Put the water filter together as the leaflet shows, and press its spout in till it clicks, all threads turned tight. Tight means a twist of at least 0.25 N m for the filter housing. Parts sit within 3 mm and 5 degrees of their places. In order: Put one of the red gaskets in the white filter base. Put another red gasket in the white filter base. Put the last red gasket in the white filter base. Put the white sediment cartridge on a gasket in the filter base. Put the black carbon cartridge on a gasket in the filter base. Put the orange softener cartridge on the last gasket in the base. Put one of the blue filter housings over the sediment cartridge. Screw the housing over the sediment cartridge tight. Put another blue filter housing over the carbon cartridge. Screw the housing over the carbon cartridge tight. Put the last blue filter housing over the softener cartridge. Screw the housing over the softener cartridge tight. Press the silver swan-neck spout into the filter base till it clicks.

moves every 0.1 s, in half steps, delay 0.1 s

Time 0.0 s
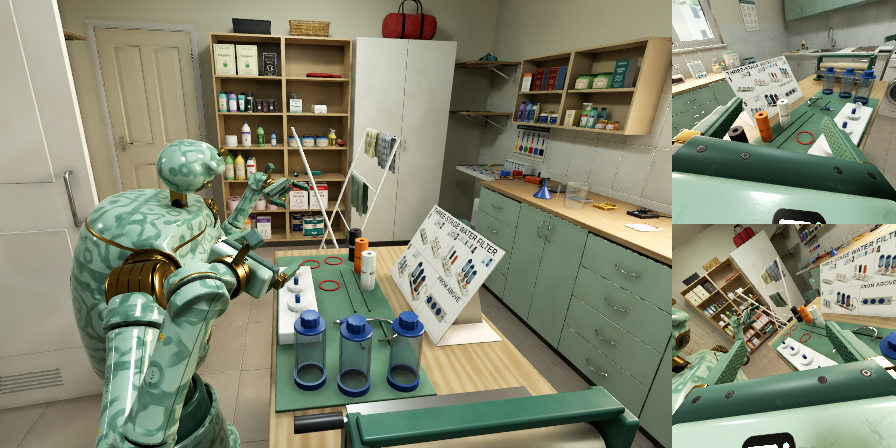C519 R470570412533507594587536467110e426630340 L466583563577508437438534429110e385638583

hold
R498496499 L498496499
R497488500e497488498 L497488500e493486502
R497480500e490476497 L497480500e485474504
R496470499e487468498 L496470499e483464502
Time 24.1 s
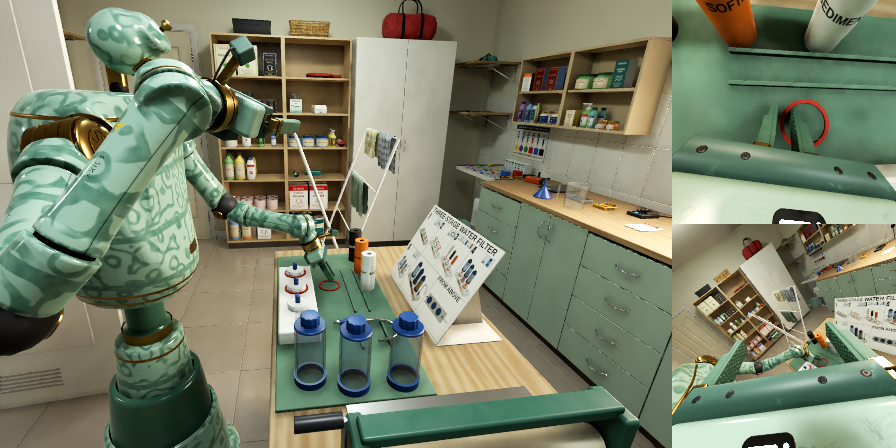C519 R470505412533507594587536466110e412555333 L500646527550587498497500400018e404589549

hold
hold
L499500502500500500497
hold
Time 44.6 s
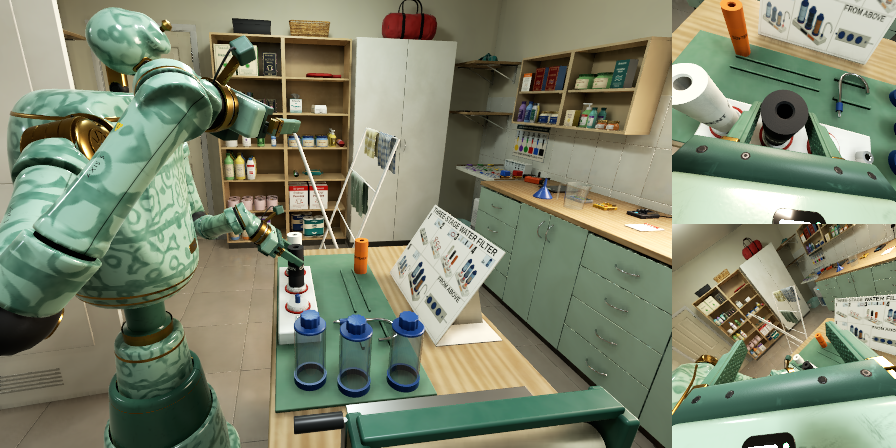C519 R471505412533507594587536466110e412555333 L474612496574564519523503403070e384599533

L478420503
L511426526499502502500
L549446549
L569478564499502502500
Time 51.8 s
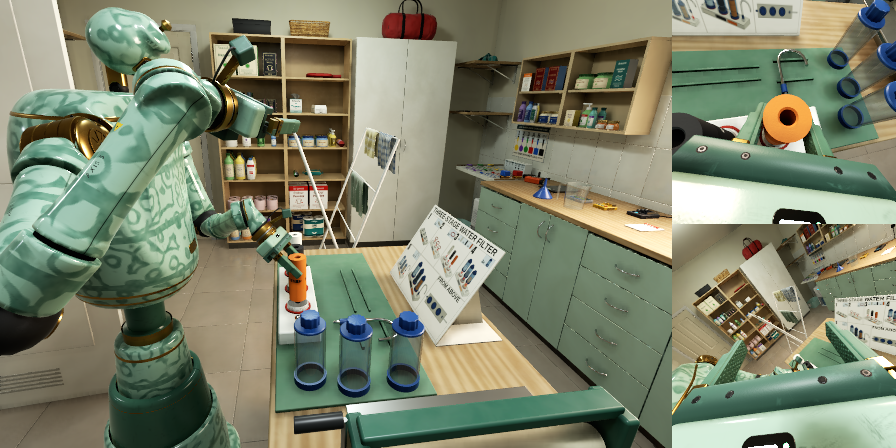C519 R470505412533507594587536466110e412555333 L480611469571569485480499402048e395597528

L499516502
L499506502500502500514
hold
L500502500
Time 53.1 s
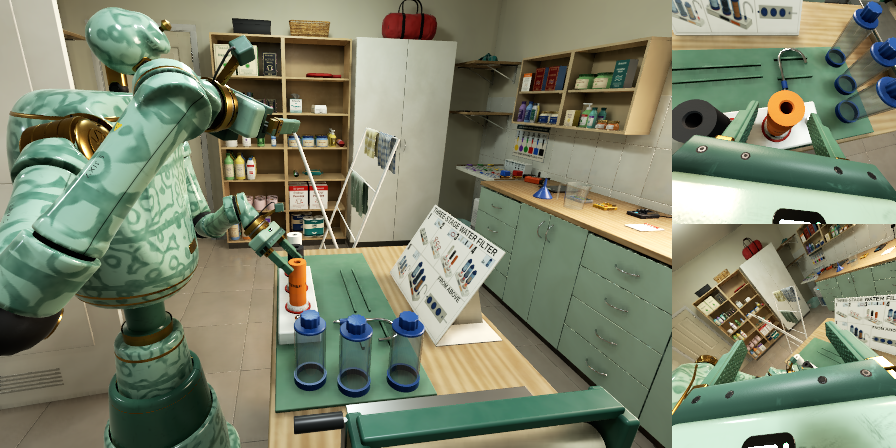C519 R470505412533507594587536467110e412555333 L474605470571568484480499402069e391599527

L494440501
L500456500
L500476500
hold
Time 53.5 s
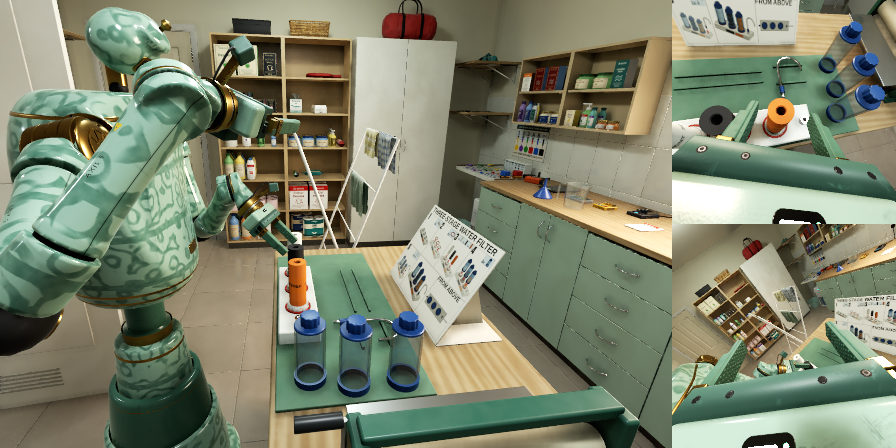C519 R470505412533507594587536467110e412555333 L472592471571569484480499402069e392599520

hold
hold
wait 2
B501496497
B502489492
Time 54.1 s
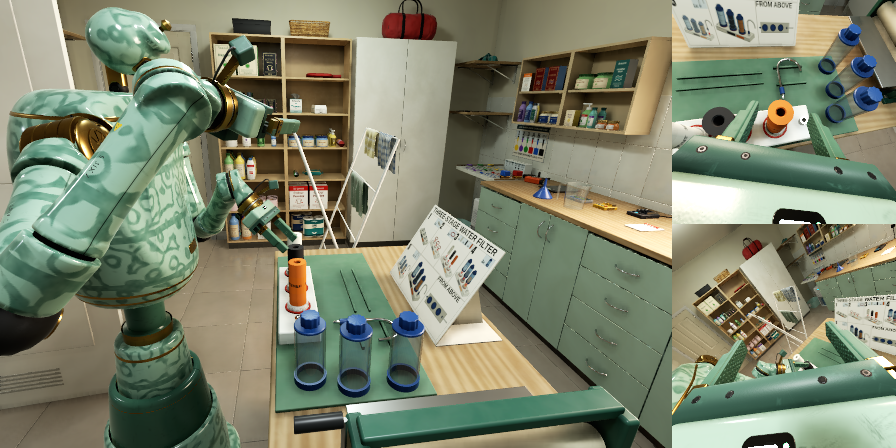C519 R470505412533507594587536466110e412555333 L472591470571569485480499402069e392599518

R501500496 B503481486
B504473481
B505466476
B506460472
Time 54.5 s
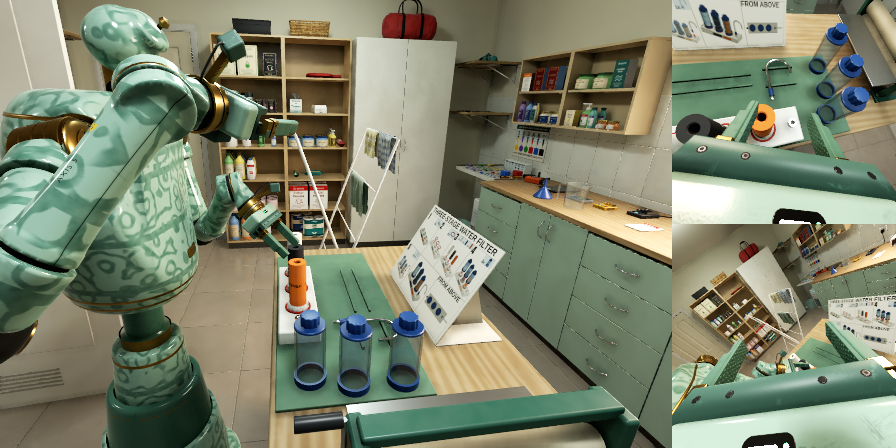C519 R471505401537507593586536463110e409555324 L474591459571569482476499403069e396599511

B507455469
B507452466
B507450464
B507448464
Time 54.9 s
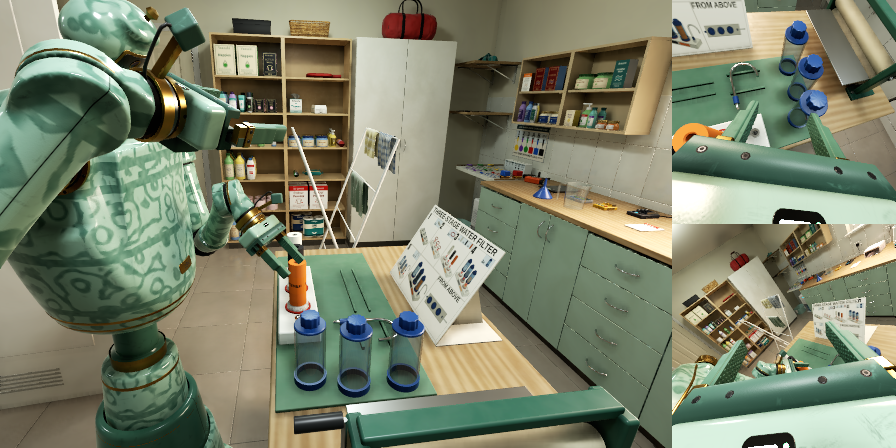C519 R470505374545507589582536455110e401555303 L479591431568569475467499406069e406599490

B507449464
B507451465
B507454468
B506458471
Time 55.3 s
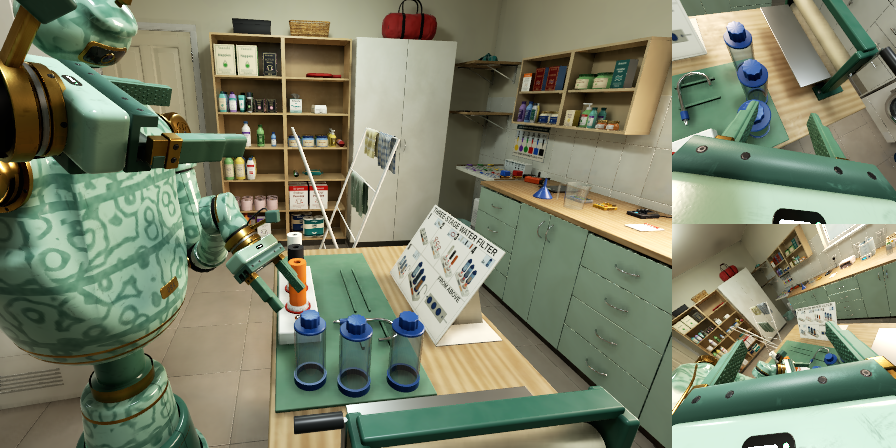C519 R465505342555507583576536447110e390555279 L480591398565569468457499410069e414599464

B506464474
B505470479
B503477485
B502485490
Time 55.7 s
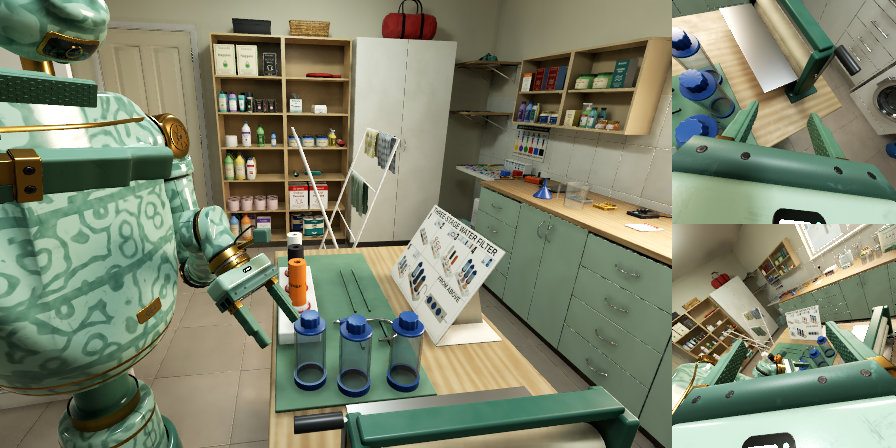C519 R460505319561507579572536441110e380555263 L479591374563569463450499413069e419599445

hold
hold
hold
hold
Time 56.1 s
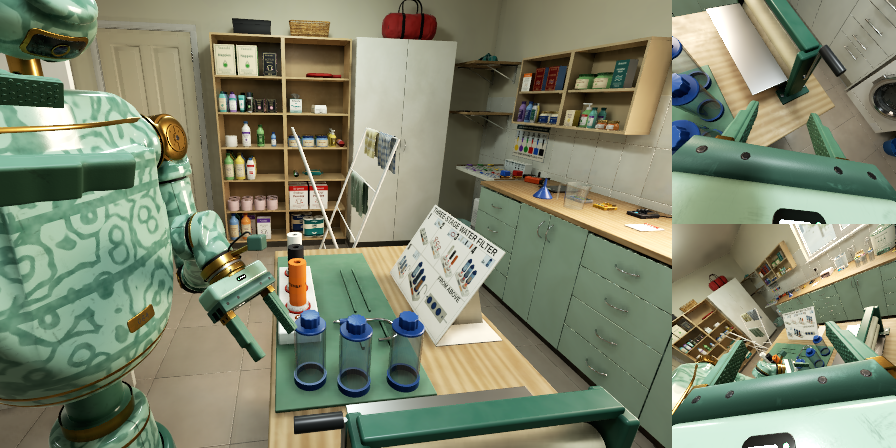C519 R458505314563507578571536440110e377555259 L479591368562569462449499414069e420599440

hold
hold
hold
hold
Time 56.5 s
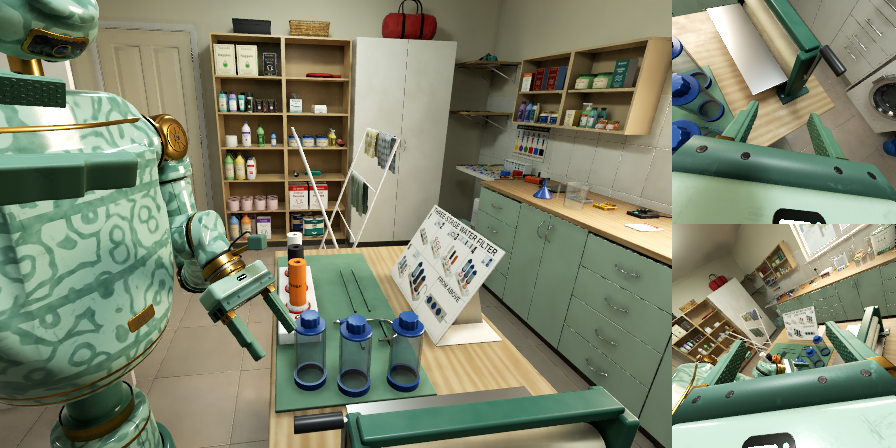C519 R458505314563507578571536440110e377555259 L479591368562569462449499414069e420599441

hold
hold
L491500516494490508500
L482500527489484514500
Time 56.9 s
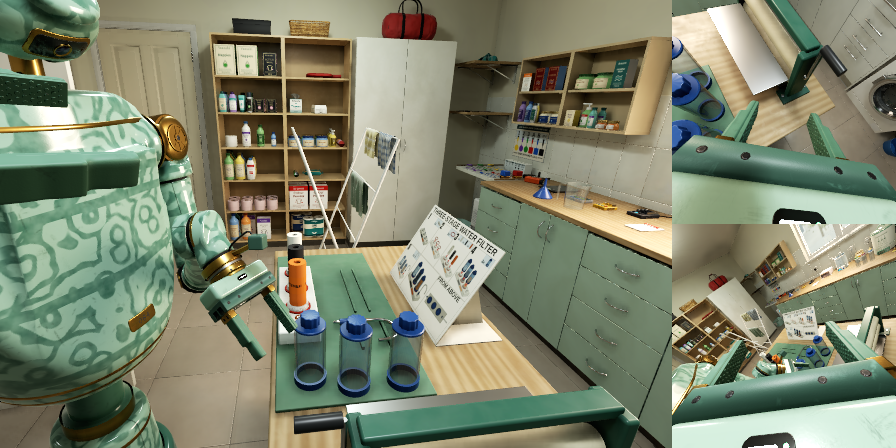C519 R458505314563507578571536440110e377555259 L479591369562569462449499414069e420599441

L486500519492488511500e488502503
L494500508e522498517
L496502512498492506500e520498517
L480502537487476520500
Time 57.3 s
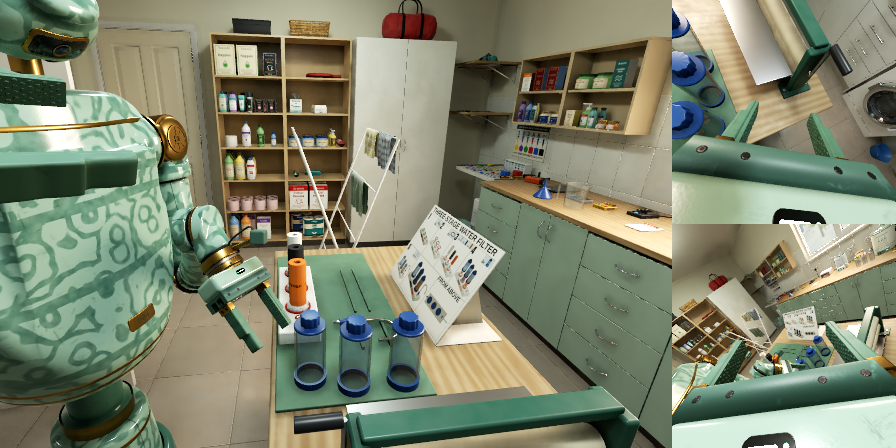C519 R458505314563507578571536440110e377555259 L476591372560571463456491411069e418599442

L466500552481466528500e435508484
L474500535488478519500e478504503
L493500512e532498527
L505502504500498500500e555494536
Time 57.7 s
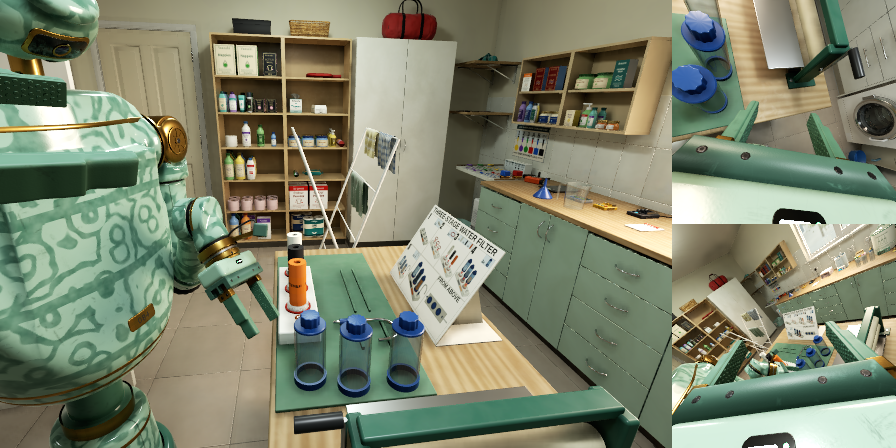C519 R458505314562507578571536440110e377555259 L471592380555576466474477406069e411600442

L495502524493482512500e509500514
L477500558480458533500
L474500558482458531500e436506472
L486502532491478516500e500500513
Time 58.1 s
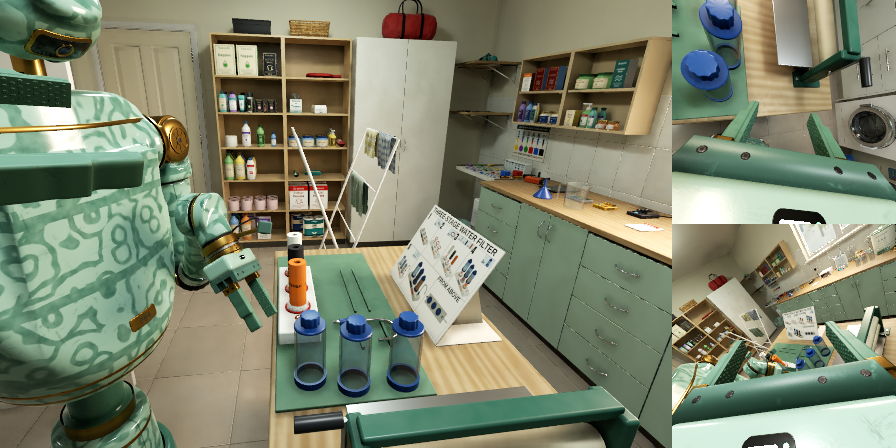C519 R459505314562507578571536440110e377555259 L469592386551580468492468406069e411600444

Le550496543
Le567490550
L502500501e572482554
L499500502500500500500e575476553
